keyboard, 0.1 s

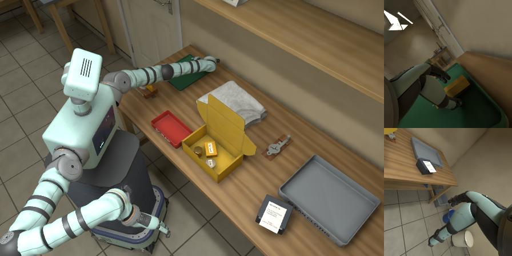R -172 983 348, 0 100 0, 97 1 -26, 81, tips 13 -10 103, 18 89 104, 3 90 105. L -18 1241 1486, -9 92 38, 65 34 -67, 51, tips 13 -7 104, 18 -71 105, 4 -71 105. Base. Camera 1269, -3 78 62, 100 4 0

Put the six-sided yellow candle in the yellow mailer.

L> x7 thumb 0 -3 0 index 0 3 0 middle 0 3 0
